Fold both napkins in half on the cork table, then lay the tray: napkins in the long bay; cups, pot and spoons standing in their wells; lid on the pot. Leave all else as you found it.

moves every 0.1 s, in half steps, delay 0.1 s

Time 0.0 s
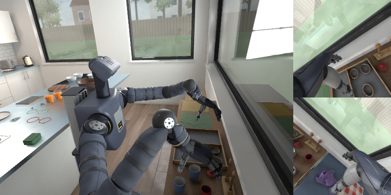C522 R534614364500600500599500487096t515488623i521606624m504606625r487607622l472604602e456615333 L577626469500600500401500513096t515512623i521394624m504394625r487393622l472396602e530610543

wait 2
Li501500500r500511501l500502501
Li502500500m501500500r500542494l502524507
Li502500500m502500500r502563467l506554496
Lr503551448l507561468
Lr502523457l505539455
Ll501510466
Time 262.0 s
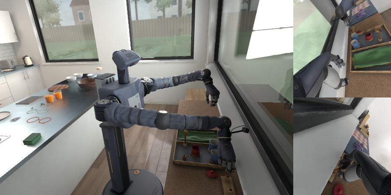C522 R588669418500600500484500401008t515535625i524559625m507557626r490540566l478539560e512610443 L606636540500600500475500597040t515480625i524426626m506425626r490459566l479461559e555615620

Rt500501500i500498500m500497500
R500500500t501504498i499498499m499499499r500500499l501500499
Rt501505498r500500497l501500497
Rt501507498i499496499m500498499
Ri499495499r500500497l500500497
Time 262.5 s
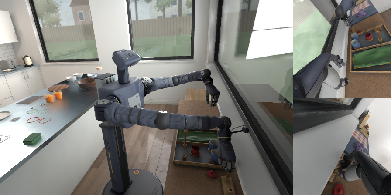C522 R588669418500600500484500401002t515538624i524558626m506552624r490540565l479539559e512610443 L606636540500600500475500597040t515480625i524426626m506425626r490459566l479461559e555615620

R500494500t501505499i499494498r500500497l500500498
R500472500r500500497l500500498
R498446502500498500500r500501498l500501498
R490434510500490500500
R479440520502478500500
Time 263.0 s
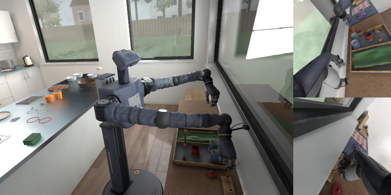C522 R589663419500600500485500401000t514538624i524557626m506551624r490540561l479540555e511607442 L606636540500600500475500597040t515480625i524426626m506425626r490459566l479461559e555615620

R468462526502470500500t503506499r499501499
R463486531500466502500
R463496535500464502500
R466498536500462500500
R465498534502462500500
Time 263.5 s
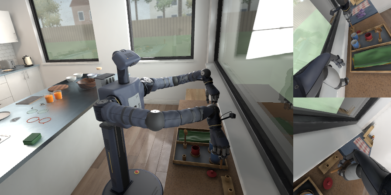C522 R581654426500600500512500401000t515539625i524557626m506551624r490541559l478540554e502599424 L605636540500600500475500597040t515480625i524426626m506425626r490459566l479461559e555615620

R463498535502464502500
R463498535500464502500
R463498535500464500500
R463498535500464500500
R463498535502464502500
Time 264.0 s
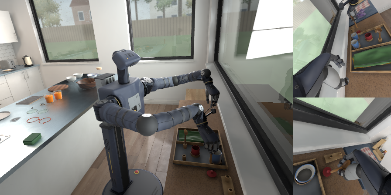C522 R571654436500600500545500411000t515539625i524557626m506551624r490541559l478540554e492597413 L606636540500600500475500597040t515480625i524426626m506425626r490459566l479461559e555615620

R463498535502462502500e472488476
R465498532500462500500e469490475
R465496534500464500500e474496480
R463498535502464502500e475496482
R463498535500464502500
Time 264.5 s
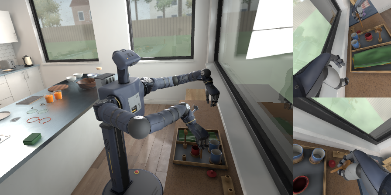C522 R561653445500600500573500432000t515539625i524557626m506551624r490541559l478540554e484596406 L606636540500600500475500597040t515480625i524426626m506425626r490459566l479461559e554615620

R465496534500464500500
R465498534502464500500
R463498535502464500500
R463498535500464500500
R465498534500464500500
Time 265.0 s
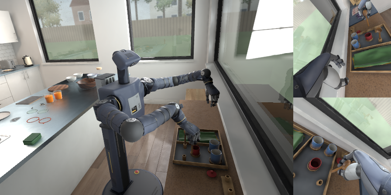C522 R551652455500600500592500460000t515539625i524557626m506551624r490541559l478540554e477596401 L606636540500600500475500597040t515480625i524426626m506425626r490459566l479461559e555615620

R467498532500466502500
R470498527500470502500e485494492
R482498515502482500500
R495500505t504505498
hold
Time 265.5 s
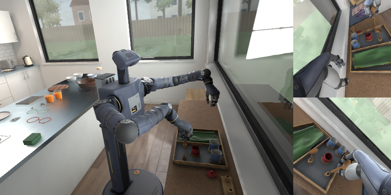C522 R544652462500600500599500487000t515539625i524557626m506551624r490541559l478540554e473595399 L606636540500600500475500597040t515480625i524426626m506425626r490459566l479461559e555615620

hold
hold
hold
Rt501504499i499496499
R498500498
